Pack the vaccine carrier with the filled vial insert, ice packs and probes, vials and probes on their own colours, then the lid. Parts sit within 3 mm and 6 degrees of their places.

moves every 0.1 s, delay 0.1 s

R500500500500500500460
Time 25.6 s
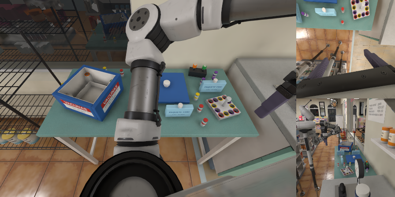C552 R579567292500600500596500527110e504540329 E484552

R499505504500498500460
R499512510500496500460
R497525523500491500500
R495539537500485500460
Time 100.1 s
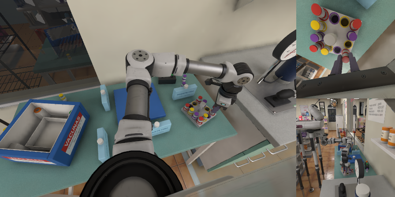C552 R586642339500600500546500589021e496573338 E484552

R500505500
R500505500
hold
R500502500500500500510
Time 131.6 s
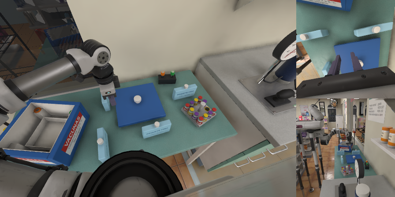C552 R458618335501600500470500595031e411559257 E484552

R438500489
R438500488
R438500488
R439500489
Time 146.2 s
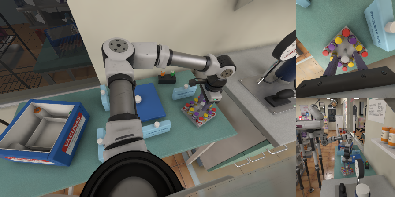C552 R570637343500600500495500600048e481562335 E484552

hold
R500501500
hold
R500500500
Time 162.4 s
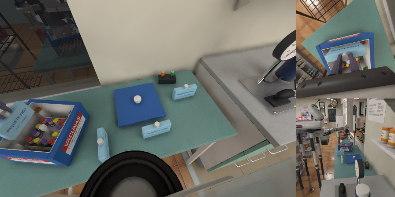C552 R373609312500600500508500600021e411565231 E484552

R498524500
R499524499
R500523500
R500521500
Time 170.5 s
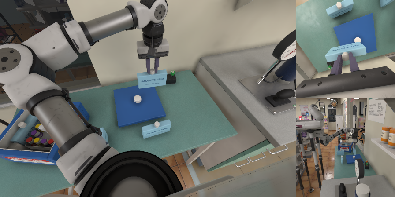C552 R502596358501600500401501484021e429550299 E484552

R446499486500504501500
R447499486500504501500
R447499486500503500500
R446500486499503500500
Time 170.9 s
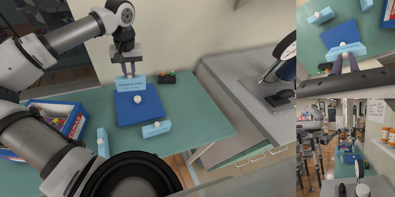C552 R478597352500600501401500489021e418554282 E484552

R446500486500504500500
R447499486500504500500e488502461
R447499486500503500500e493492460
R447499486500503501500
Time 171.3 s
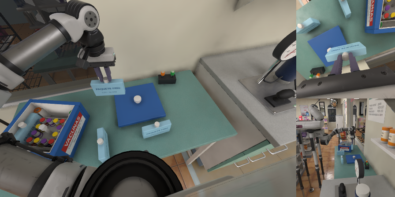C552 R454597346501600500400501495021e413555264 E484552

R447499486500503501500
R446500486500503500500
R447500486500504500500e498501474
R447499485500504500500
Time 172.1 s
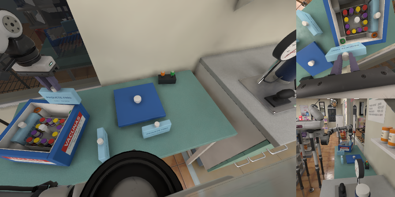C552 R408597333501600500400501505021e411555244 E484552

R470499492
R481500495500501500500
R491501498
R497503499
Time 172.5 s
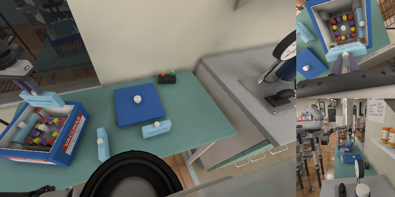C552 R396597330500600500400500508021e411555243 E484552

R500504500
R500503500
R500501500
hold
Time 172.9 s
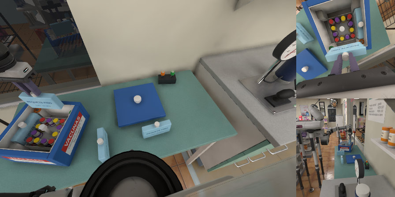C552 R395599330500600500400500508021e411556243 E484552

hold
R500503501
R500507501
R500513501
R500518500
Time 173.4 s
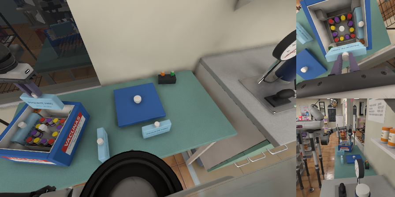C552 R395601331500600500400500508021e411558243 E484552

R500522500
R500524501
R500524502
R500524502
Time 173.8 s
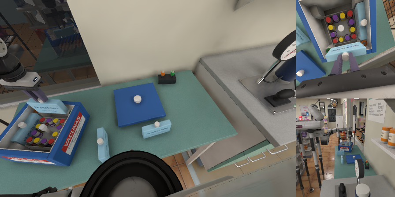C552 R395611331500600500400500508021e410563242 E484552

R500524501
R500523500
R501521500
R500518500
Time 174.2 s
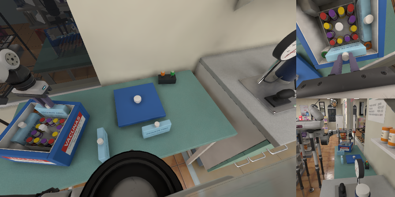C552 R395622331500600500400500508021e409568242 E484552

R500513499
R500509499500500500513
R500504500
R500501500
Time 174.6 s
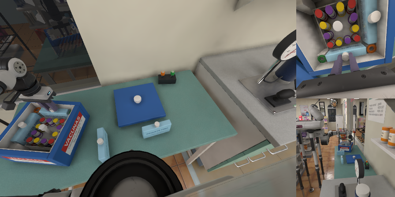C552 R395628331500600500400500508021e408570242 E484552

hold
R500501500
hold
hold
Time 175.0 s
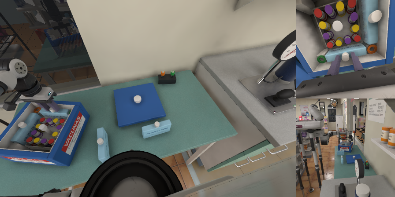C552 R395628331500600500400500508034e408570242 E484552

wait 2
R501493499
R504484498
R512475494
R522472489
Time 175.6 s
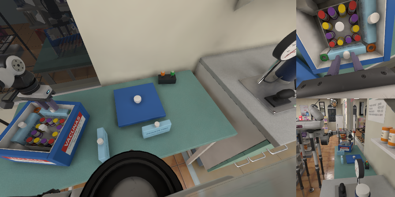C552 R398622330500600500400500508034e409567240 E484552

R534480483
R543491480
R543497479
R539499481
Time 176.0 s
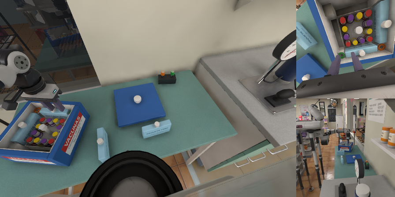C552 R414616322500600500400500508034e411563231 E484552

R528500487
R517501492
R508501496
hold
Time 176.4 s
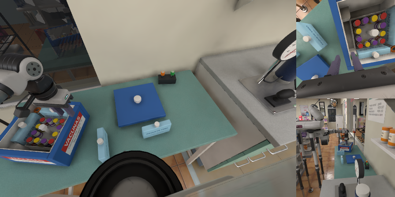C552 R423616318500600500400500508034e412562228 E484552

hold
R500500500
B499499500
B491495500
B479487500
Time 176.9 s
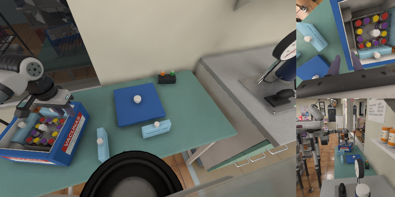C552 R423616317501600500400501508034e412562227 E484552

B468480501
B464477501
B470481500
B483489500
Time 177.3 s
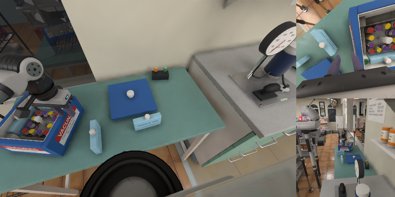C552 R423616318500600500400500508034e411562228 E484552

hold
hold
hold
hold
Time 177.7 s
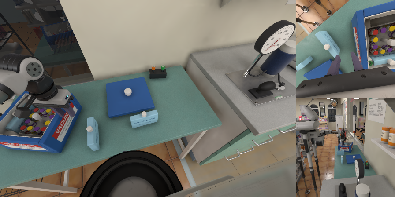C552 R423616318501600500400501508034e412562228 E484552

hold
hold
E503500
E521498
E549496
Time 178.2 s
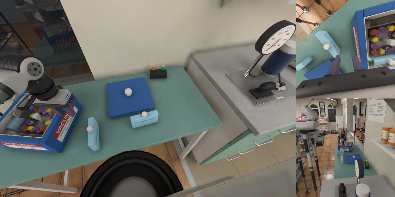C552 R425616319501600500401501510034e412562230 E486552

E575494
E584494
E571495
hold
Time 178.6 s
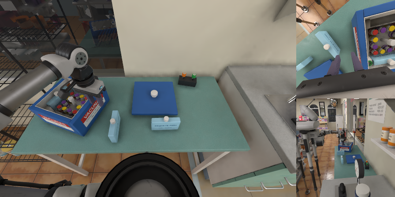C550 R457617339501600500409501541034e416563258 E504550

hold
hold
hold
hold
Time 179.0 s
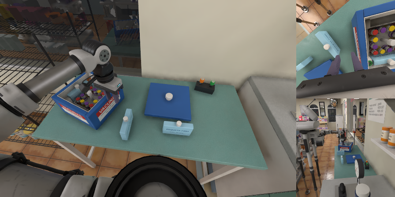C550 R464617342501600500412501547034e418563264 E508550

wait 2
R501497499500502500500
R502494497500506500500
R505495494500514500500
R509497490500523500500
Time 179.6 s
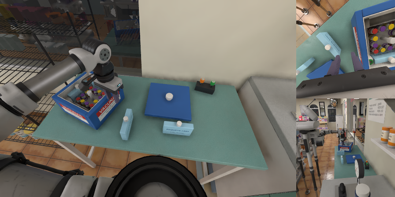C550 R465615341500600500417501556034e418562264 E508550

R513499486500532500500
R514500484500538500512
R515500483501541500500
R516500483500541500500
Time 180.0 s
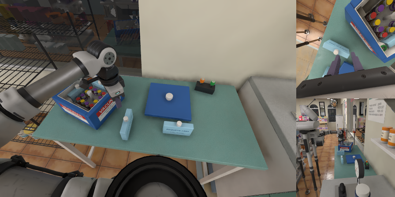C550 R471615334500600500459500591034e417566262 E508550

R515501484500538500500
R513504486500534500500
R509512490500525500500
R505520494500515500500
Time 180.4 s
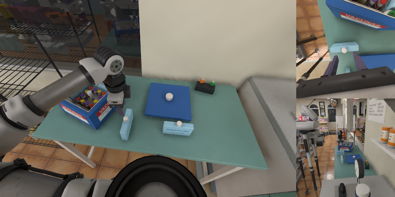C550 R477617328500600500507500600046e416571262 E508550

R503522497499507499500
R501520499
R500513500500500500500
R500506500
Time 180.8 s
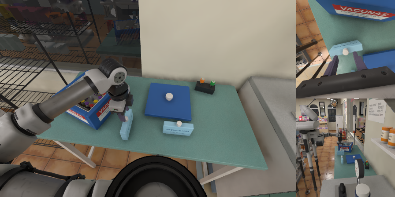C550 R478625327501600500514500599046e416575261 E508550

R500502500
hold
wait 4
R500501501
hold
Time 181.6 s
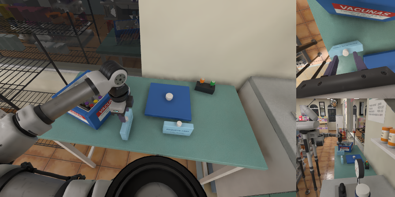C550 R478626327500600500514500599046e416576261 E508550

hold
hold
R500507500
R500515500
R500517500
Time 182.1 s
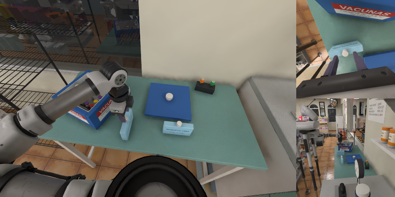C550 R478628327501600500514500599046e416577262 E508550

R500513500500500500463
R500508500
hold
R500501500
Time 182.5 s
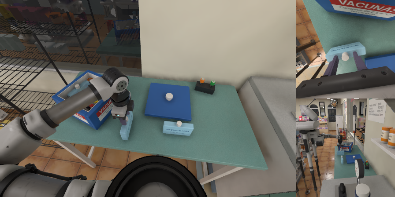C550 R478633327501600500514500599042e416579261 E508550

hold
hold
hold
hold
R500494500
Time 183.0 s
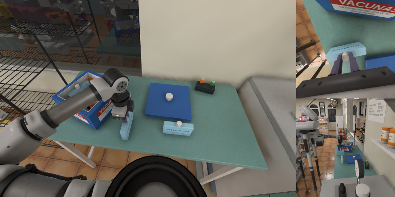C550 R478633327501600500514500599021e416579261 E508550

R500487500
R500474500
R500461500
R500453500
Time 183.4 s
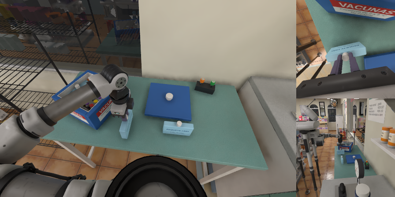C550 R478625327501600500514500599021e416574262 E508550

R499451500e504467499
R497453502e506461496
R494457505500502500500e506469498
R486467512500505500500e505479500
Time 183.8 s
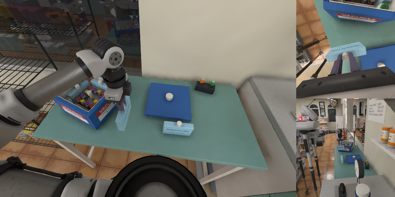C550 R477604328500600499514501599021e418559261 E508550

R478479519501507500500e505480497
R469490526501509500500e503490500
R462496530500511500500e500504508
R459500533500513500500e499509512
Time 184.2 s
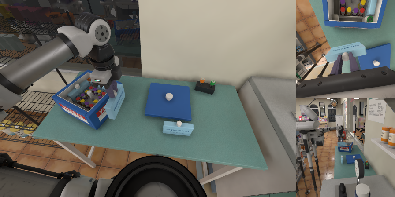C550 R466596337501600500526500597021e419556262 E508550

R460501534500513500500e502500513
R464500530501511501500e505491511
R469499525501509501500e504494511
R479500518501507501500e502500510
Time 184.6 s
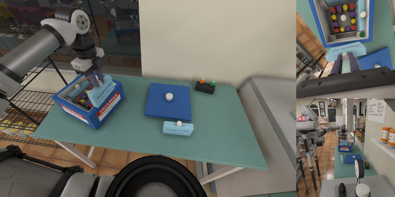C550 R449597351501600500542500591021e421555267 E508550

R488501511500504500500e501501507
R495500505500502500500
hold
R500499500
